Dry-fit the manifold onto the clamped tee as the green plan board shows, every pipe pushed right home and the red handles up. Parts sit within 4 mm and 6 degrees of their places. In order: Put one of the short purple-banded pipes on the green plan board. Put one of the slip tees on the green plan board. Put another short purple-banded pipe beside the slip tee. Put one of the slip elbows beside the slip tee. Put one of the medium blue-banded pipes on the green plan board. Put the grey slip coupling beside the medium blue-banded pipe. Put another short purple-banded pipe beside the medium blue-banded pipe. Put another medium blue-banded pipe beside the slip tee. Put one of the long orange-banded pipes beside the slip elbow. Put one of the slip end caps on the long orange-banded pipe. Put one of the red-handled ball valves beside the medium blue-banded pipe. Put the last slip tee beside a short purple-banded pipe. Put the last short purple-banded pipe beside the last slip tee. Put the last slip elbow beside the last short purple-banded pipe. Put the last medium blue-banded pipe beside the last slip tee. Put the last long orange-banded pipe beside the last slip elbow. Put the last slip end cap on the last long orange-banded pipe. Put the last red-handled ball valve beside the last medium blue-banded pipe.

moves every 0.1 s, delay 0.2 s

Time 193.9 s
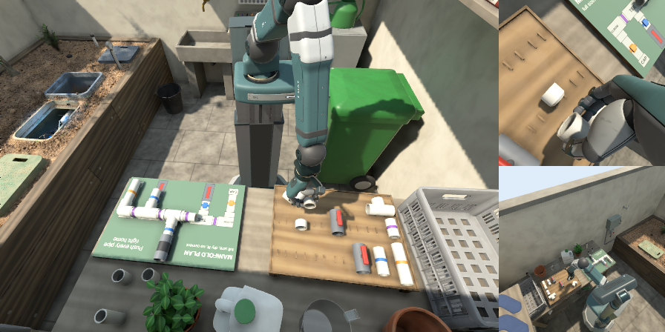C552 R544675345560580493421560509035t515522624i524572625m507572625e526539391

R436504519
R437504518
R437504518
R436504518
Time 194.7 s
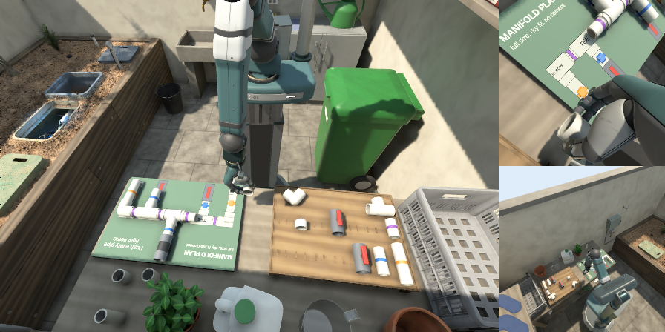C552 R491679360560580493421560508035t515522624i524572625m507572625e492536394

R436504517
R436504518
R436504518
R436504518
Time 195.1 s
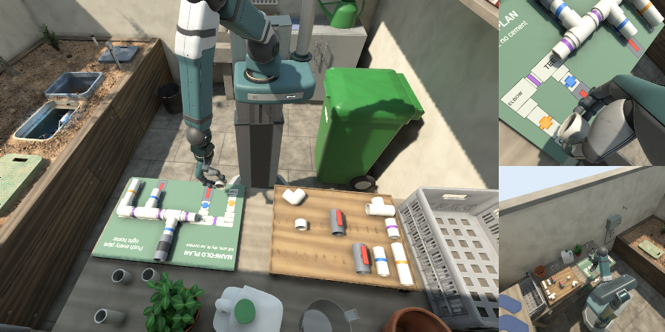C552 R465680368560580494421560508035t515522624i524572625m507572625e474539400

R436505518
R435504517
R436504518
R436504518
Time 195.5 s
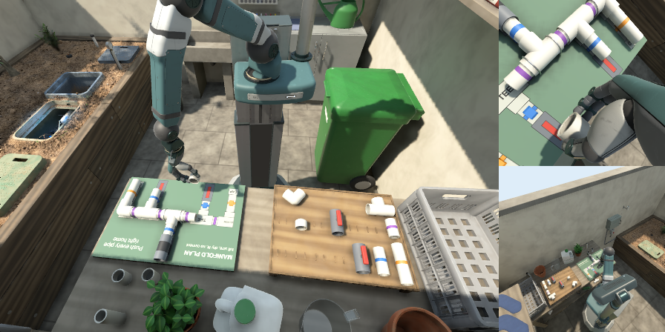C552 R438682376560580494421560508035t515522624i524572625m507572625e459544407

R436504518
R437504518
R437505518
R437506518
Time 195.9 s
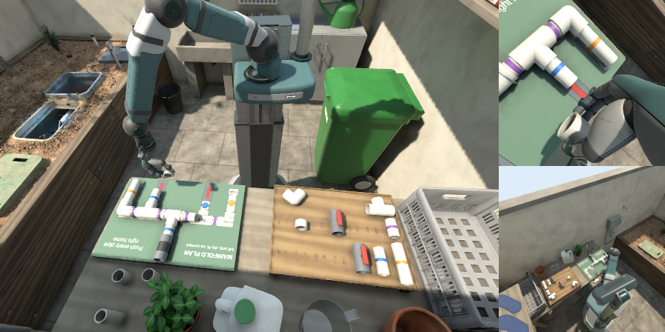C552 R411683383560580494421560508035t515522624i524572625m507572625e447552415

R440512517
R446519514
R460527509
R475531504500499501500
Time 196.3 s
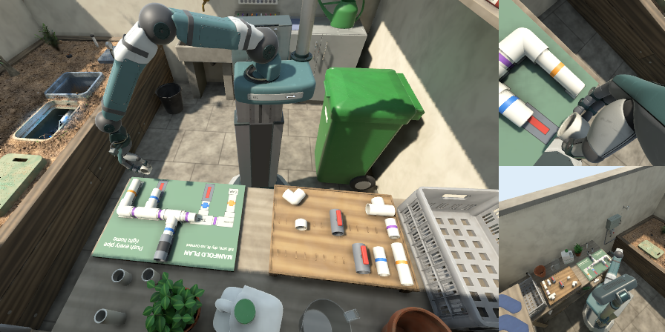C552 R385686391560580494421561508035t515522624i524572625m507572625e436567421

R489528500
R497521498
R500511498
hold
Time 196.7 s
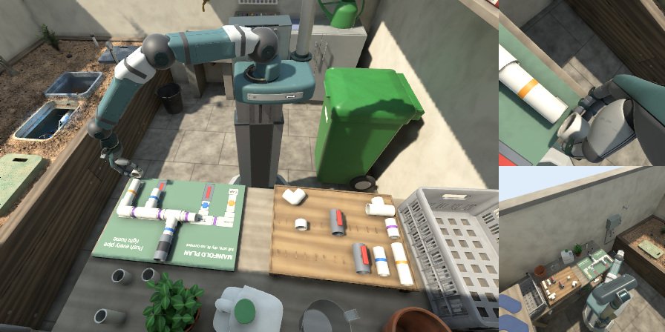C552 R373698393560580494421561508035t515522624i524572625m507572625e430585423

R500500500
hold
R500500499
R500502497
R500505495
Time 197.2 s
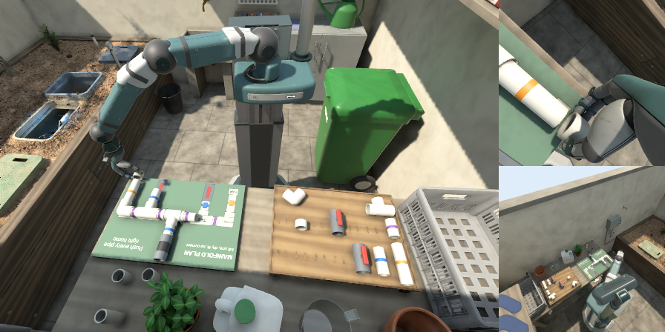C552 R372701393560580494420560508035t515522624i524572625m507572625e430588423

R500505495
R500503495
R500501495
R500500495
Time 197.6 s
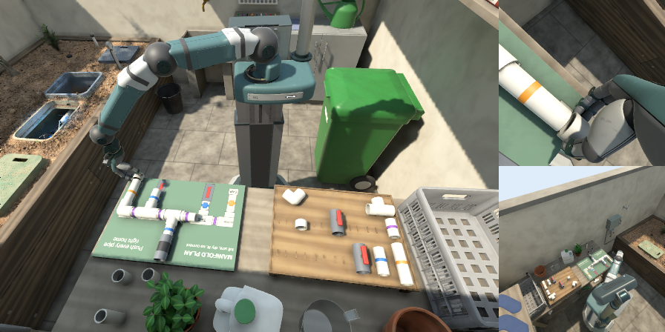C552 R372702391560580494420560508035t515522624i524572625m507572625e430590422

R499499495
R499499495
hold
R500500498
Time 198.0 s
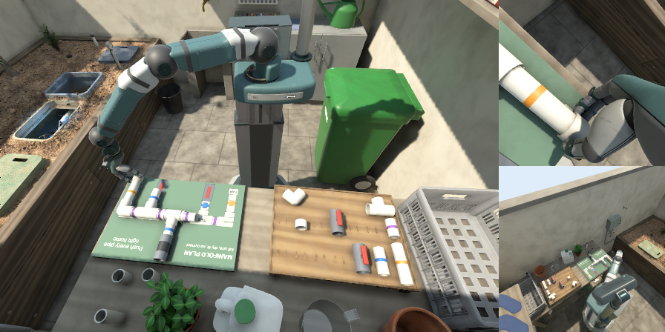C552 R372703389560580494420560508035t515522624i524572625m507572625e431591421

hold
hold
R500500497
R499500494
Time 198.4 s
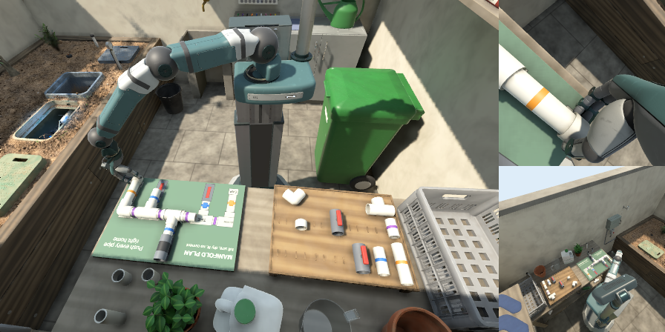C552 R372703388560580494420560508035t515522624i524572625m507572625e431592421

R498499493
R499499494
R499499495
R499500496
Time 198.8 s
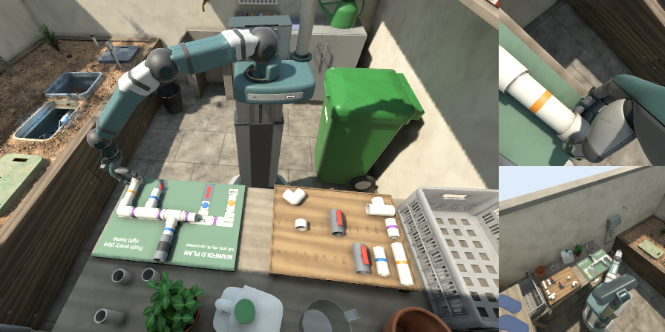C552 R372703386560580494420560508035t515522624i524572625m507572625e431593420

hold
R500500498
hold
hold
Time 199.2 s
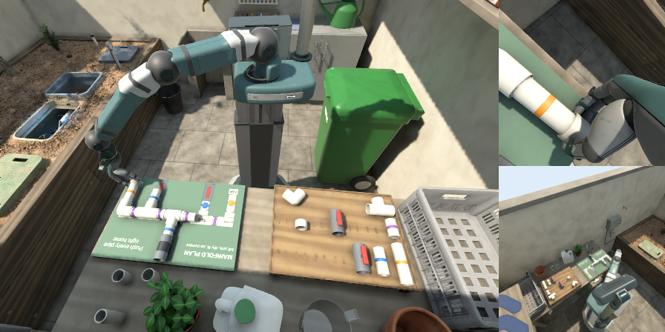C552 R371702385560580494420560508035t515522624i524572625m507572625e431595419

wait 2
Rt501506499i500497499m499496499
Rt500501500i500500501m500499500
Rt500498500i500502500m500502500
Rt500496500i500504500m500505500
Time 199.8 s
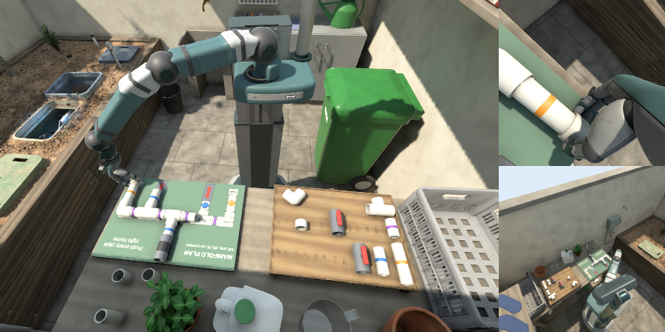C552 R371702384560580494420560508036t515521624i524572625m506572625e431595419

Rt500494500i500506500m500506500
Ri500505500m500505500
hold
Rm500501500
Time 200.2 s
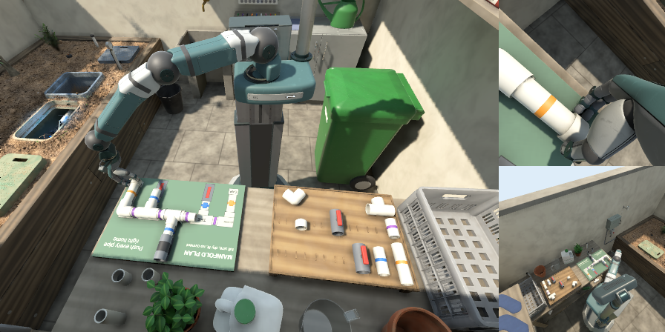C552 R371702384560580494420560508045t515517624i524577626m506577625e431595419

Ri500502500
R500499500t501500500
R499498500i500503500
R499497501i500502500
R498496501i501500500
R496493500i500499500
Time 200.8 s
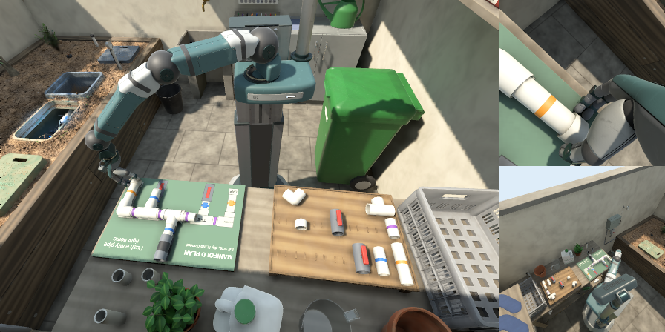C552 R371702384560580494420560508049t515515624i524579625m506579625e431594419

R494489501
R494485504
R495483507
R498482509
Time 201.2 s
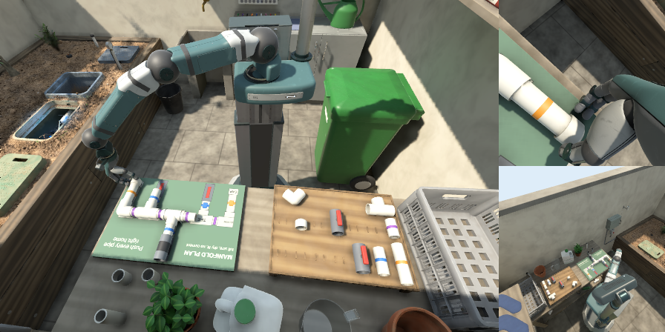C552 R370699385560580494420560508049t515515624i524579625m506579625e431594420

R500486508
R500492505
hold
hold
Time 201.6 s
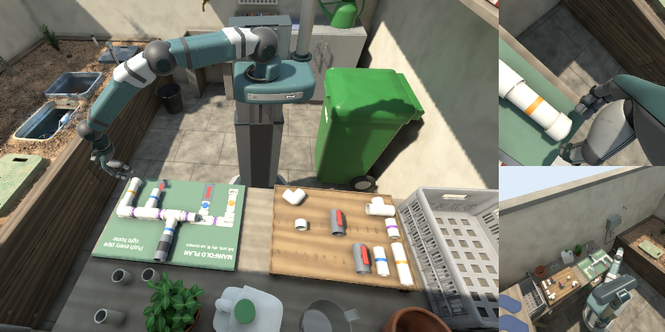C552 R368692388560580494420560508049t515515624i524579625m506579625e431587421

hold
R506493498t500503500i500499500m500499500
R514487494t500507500i500497500m500497500
R528485488t500502500i500499500m500499500
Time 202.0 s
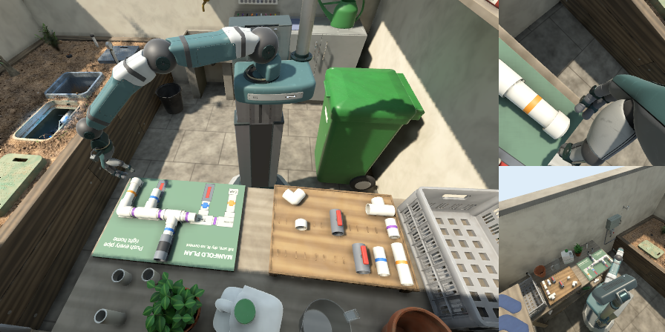C552 R368692388560580494420560508049t515515624i524579625m506579625e431587422

R542489483t500499500
R553492479
R559494477
R561495477
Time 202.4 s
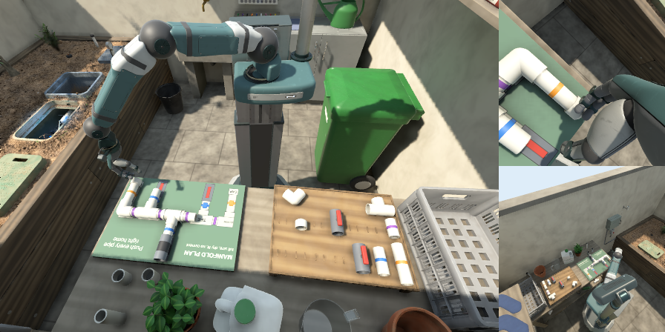C552 R382687383560580494420560508045t515518624i524578625m506577625e435573418

R562496476
R562497476
R561497476
R561497476
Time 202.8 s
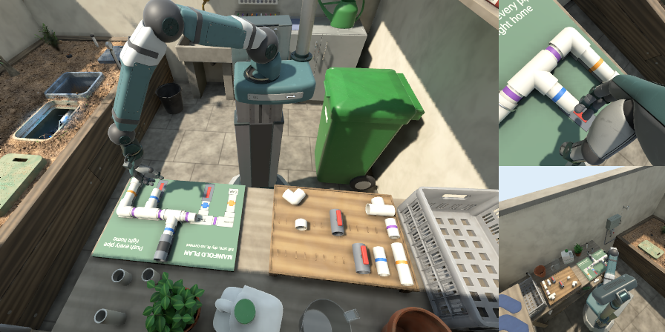C552 R407685373559580494420560507046t515516624i524578625m506577625e445559411

R561497476
R561497477
R561497477
R560496476
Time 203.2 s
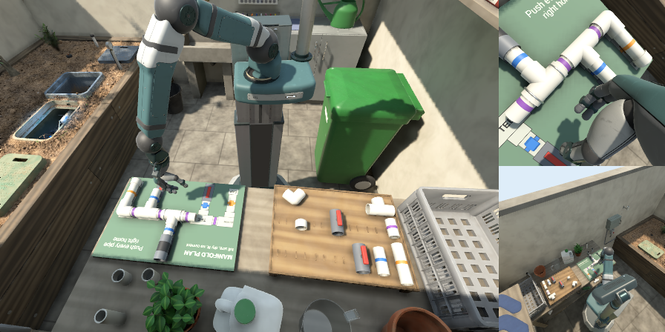C552 R433684363560580494420560507046t515516624i524578625m506577625e457550403

R561496476
R561497477500501500500
R561497476
R560496476
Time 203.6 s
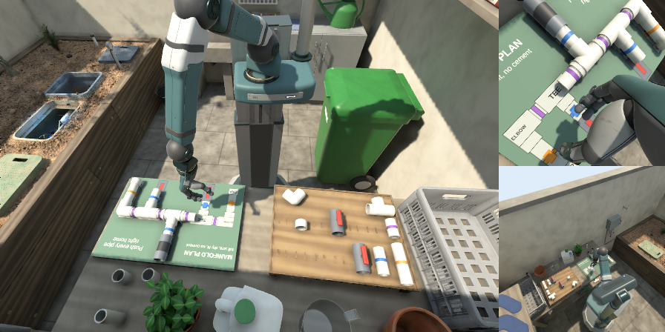C552 R459682354560580494420560508046t515516624i524578625m506577625e471546395

R561496476
R560497476
R561497476
R561497476
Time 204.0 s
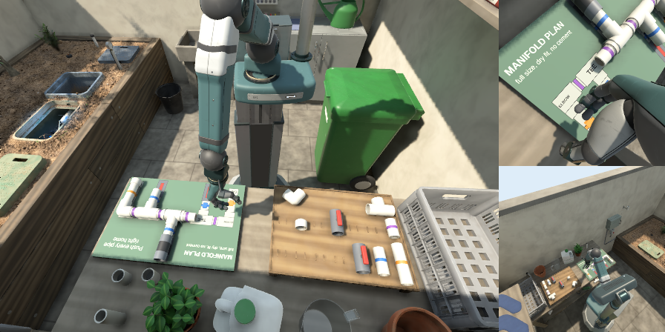C552 R485681344560580493421560508046t515516624i524578625m506577625e487544389

R561496476
R560496477
R560497476
R560497476500501500500
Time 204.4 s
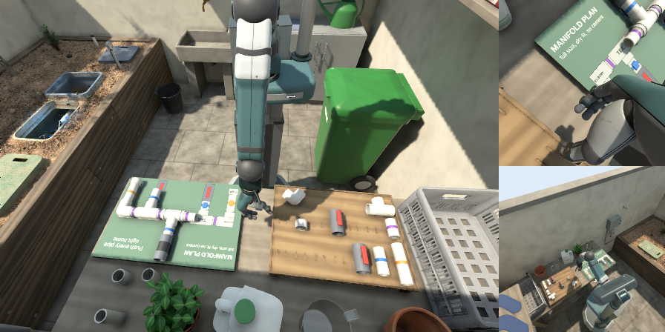C552 R510679334560580494421560508046t515516624i524578625m506577625e503544385

R561497476
R561497476
R561496476
R560496476
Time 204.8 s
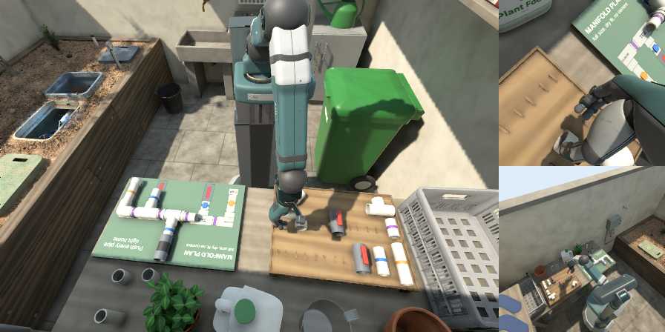C552 R536678324560580493421560509046t515516624i524578625m506577625e518548382

R560497476
R559497477
R556497478
R548497481
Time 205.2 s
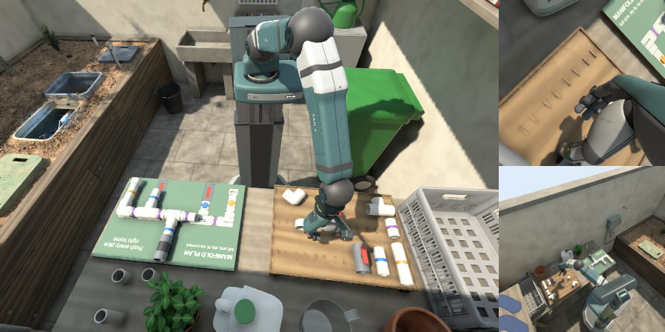C552 R561677314560580494421560509046t515516624i524578625m506577625e532556381

R540498484
R529498488
R520499492
R509499496
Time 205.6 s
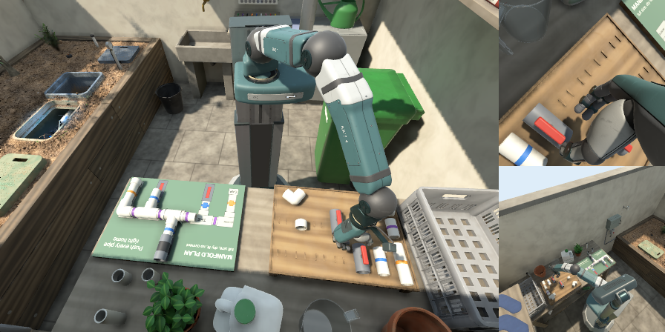C552 R581676307560580494421560509046t515516624i524578625m506577625e542567379

R503500499
hold
hold
R499513496
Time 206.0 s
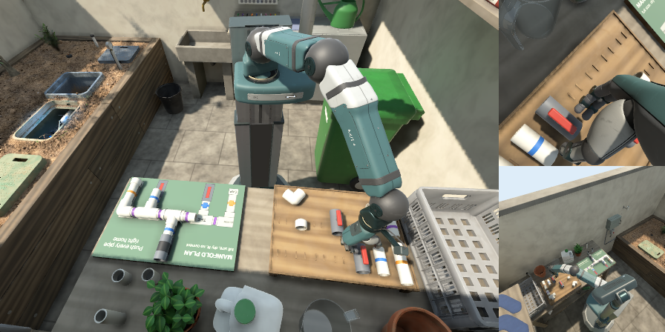C552 R585676305560580493421560509046t515516624i524578625m506577625e544571379

R499527492
R499532492
R500527494
R501520498
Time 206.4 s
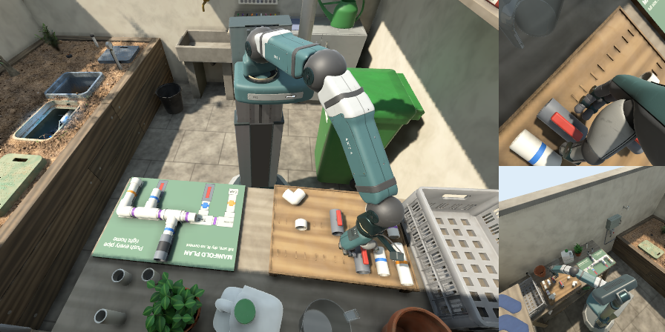C552 R584683304560580493421560509046t515516624i524578625m506577625e544576378

R503514500
R503510500
R503508499
R502505499
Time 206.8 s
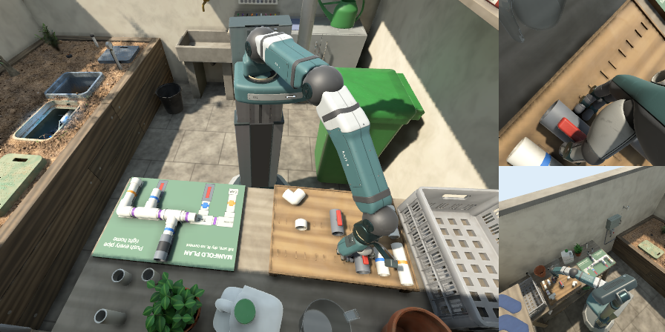C552 R585691303560580493421560509046t515516624i524578625m506577625e545585376

R501503500
R500501500
hold
hold
R500501500t500505500i500495500m500496500
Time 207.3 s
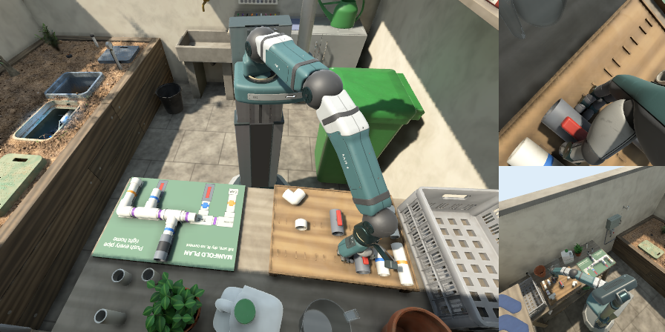C552 R586693302560580493421560509046t515516624i524577625m506577625e546588376

hold
Ri500495500m500495500
Rt500499500i500499500m500498500
Rt500502500i500498500
Rt500507499i500497499m500497499
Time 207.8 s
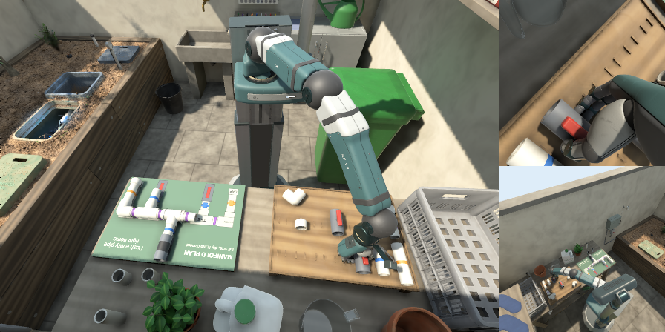C552 R586693302560580493421560509038t515520624i524573625m506573625e546588376

Rt501509499i499496499
Rt501509499i499495499m500495499
hold
hold
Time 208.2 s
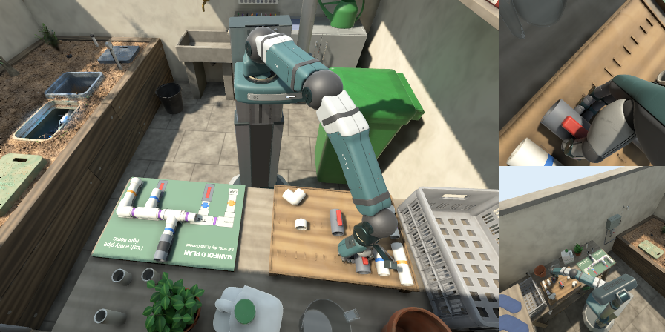C552 R586693302560580493421560509036t515522624i524573625m506573625e546588376

R499489500t500507499
R496478502i500494499
R484468507
R469467515
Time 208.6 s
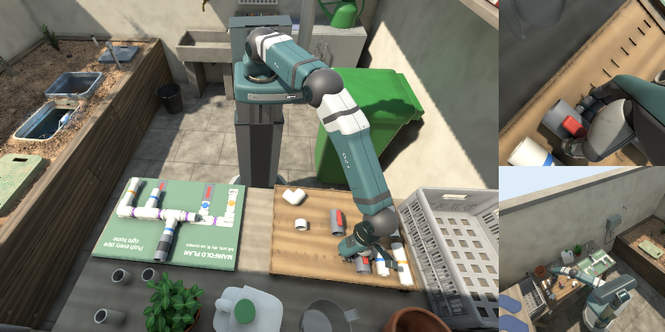C552 R586690302560580493421560509036t516522624i523573625m506573626e545587376

R454474522
R443485527
R439494529
R438499529
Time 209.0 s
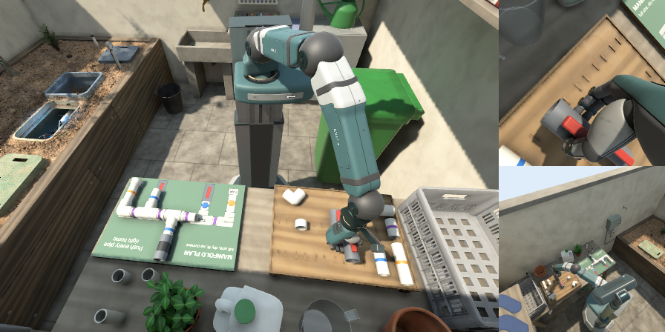C552 R571679309560580493421560509036t515522624i524573625m507573626e540567378

R438501529
R438501529
R439500529
R438500530
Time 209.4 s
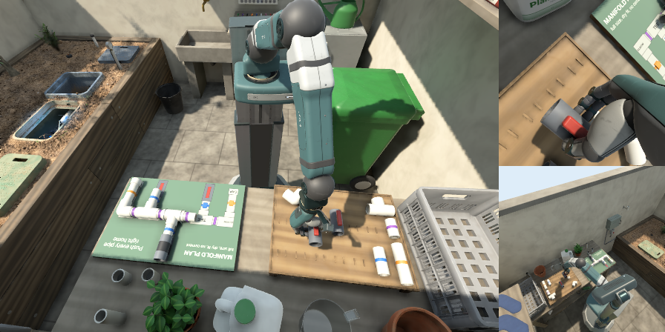C552 R545678321560580493421560509036t515522624i524573625m507573626e527552381

R439501529
R439501529
R439500529
R438500529
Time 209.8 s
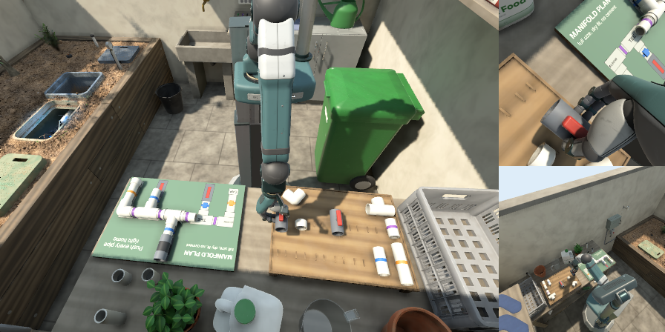C552 R520678333560580493421560509036t515522624i524573625m507573626e513545384

R438501529
R438501529500499500500
R439500529
R439500529
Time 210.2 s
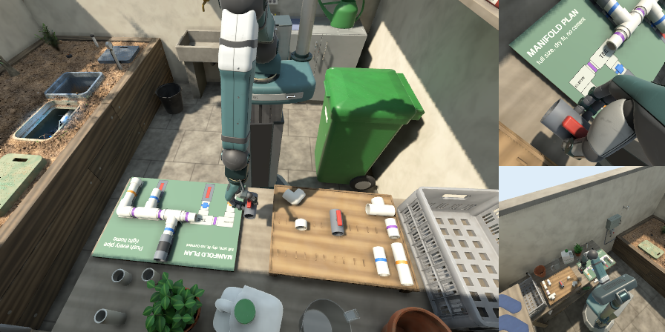C552 R494679345560580493421560509036t515522624i524573625m507573626e497541388

R439501529
R438501528
R438501528
R438500528t501507499m500494498
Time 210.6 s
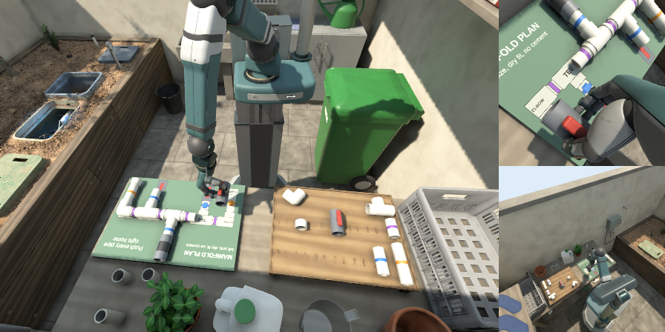C552 R468679357560580493420560508036t515522624i524573625m507573626e480540395

R438500529
R438500528
R438501529
R438502528
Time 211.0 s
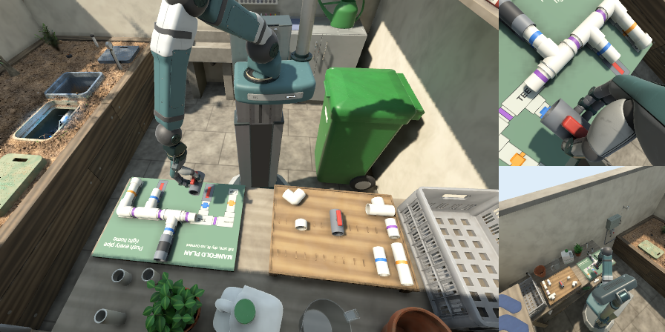C552 R442679369560580494421560508036t516522624i524573625m507573625e465542403

R437503528
R439507527
R444518525500499500500
R452529520
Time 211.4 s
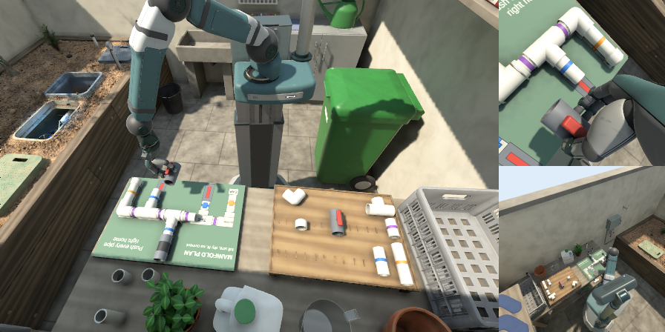C552 R416680381560580494421560508036t516522624i524573625m507573625e452547413

R468537512
R483539504
R495533500
R499523498
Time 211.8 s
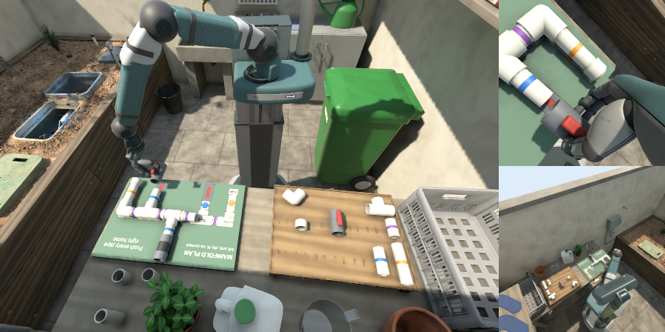C552 R399693388561579495421561508036t516522624i524573625m507573625e440561417

R500511499
hold
R501500500
hold
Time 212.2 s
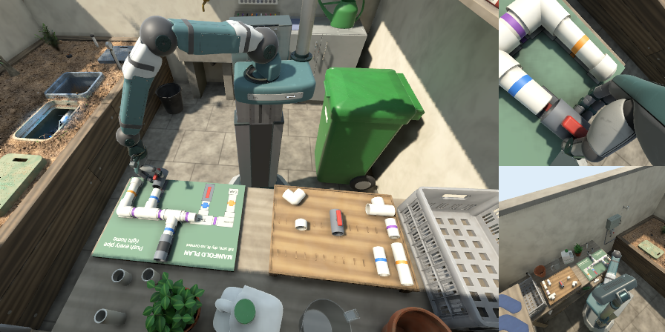C552 R398701388560580494421560508036t516522624i524573625m507573625e437570416

hold
hold
R500503497
R501505494
R501505494
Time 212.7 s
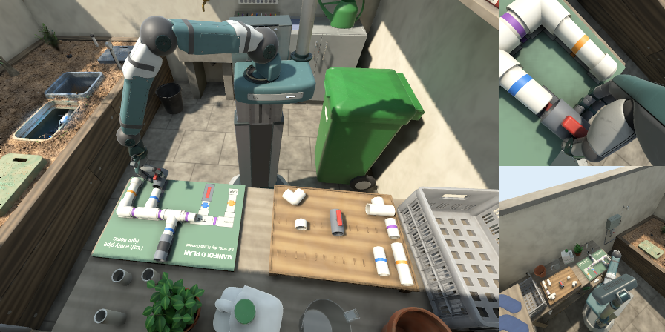C552 R398701388560580494421560508036t516522624i524573625m507573625e437570416

R500502495
R499500496
R499500495
R499500494
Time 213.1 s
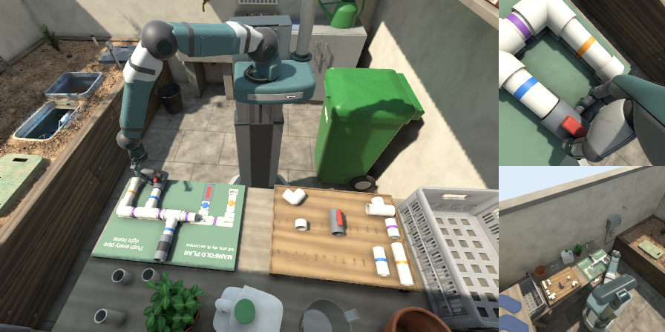C552 R399703386560580494421560508036t516522624i524573625m507573625e437572415

R500500494
R500500496
hold
hold
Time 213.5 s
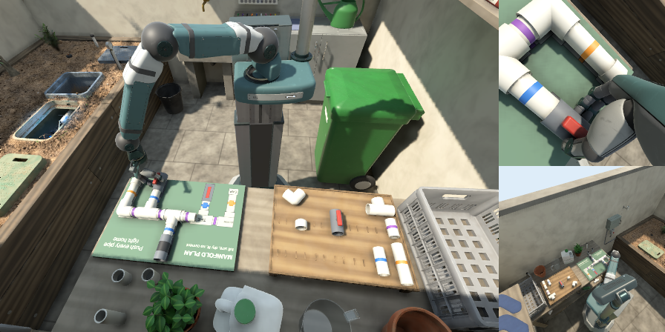C552 R398703383560580494421560508036t515522624i524573625m507573625e437573414

hold
R499500497
R498499494500501500500
R498499493
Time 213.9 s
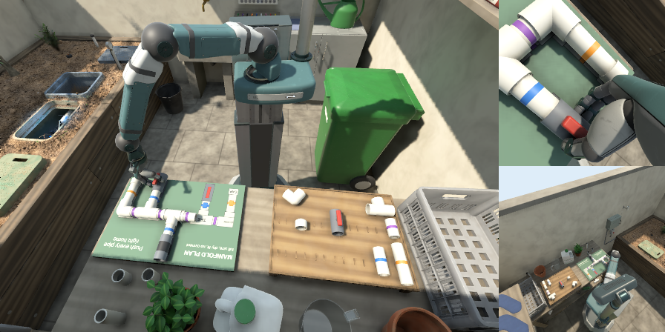C552 R398703383560580494421560508036t516522624i524573625m507573625e437573414

R498500494
R498500496
R499499497
hold
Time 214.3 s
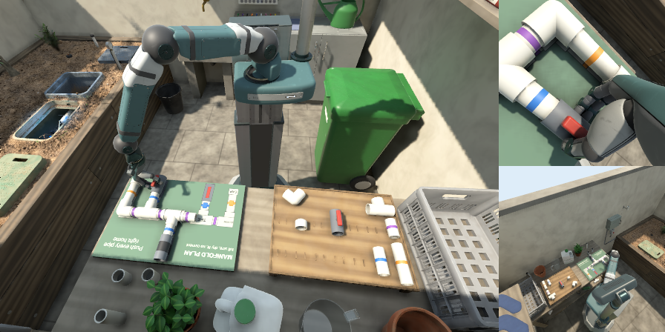C552 R397703381560580494421560508036t515522624i524572625m507573625e437574413

R500500498
hold
hold
hold
